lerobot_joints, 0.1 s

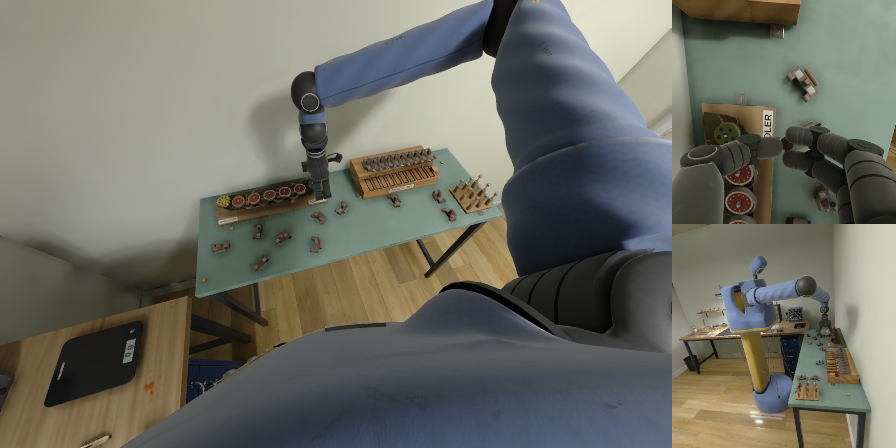R joints 98 32 -112 113 -72 -1 -10, 672 -118 893, -1 -1 -100, -100 0 1, 1, tips 0 -13 158, 15 11 160, -15 9 159. Torso joints 733. Base. Head -16 57. Camera 125 -25 1535, 52 -15 -84, -27 -96 0
{"j1.pos": 97.7, "j2.pos": 31.9, "j3.pos": -111.5, "j4.pos": 113.0, "j5.pos": -72.2, "j6.pos": -0.6, "j7.pos": -10.1, "grip.pos": 1, "thumb_x.pos": 0.0, "thumb_y.pos": -13.3, "thumb_z.pos": 157.8, "index_x.pos": 15.2, "index_y.pos": 10.9, "index_z.pos": 160.1, "middle_x.pos": -15.2, "middle_y.pos": 9.1, "middle_z.pos": 159.5, "t1.pos": 732.8, "forward.pos": 0.0, "left.pos": 0.0, "turn_left.pos": 0.0, "pan.pos": -15.9, "tilt.pos": 57.0}

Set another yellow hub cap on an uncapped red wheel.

{"j1.pos": 100.2, "j2.pos": 25.7, "j3.pos": -114.1, "j4.pos": 109.0, "j5.pos": -68.9, "j6.pos": 2.3, "j7.pos": -8.2, "grip.pos": 0, "thumb_x.pos": 0.0, "thumb_y.pos": -12.8, "thumb_z.pos": 157.5, "index_x.pos": 15.2, "index_y.pos": 8.9, "index_z.pos": 159.1, "middle_x.pos": -15.2, "middle_y.pos": 8.6, "middle_z.pos": 159.0, "t1.pos": 728.4, "forward.pos": 0.0, "left.pos": 0.0, "turn_left.pos": 0.0, "pan.pos": -15.9, "tilt.pos": 57.0}
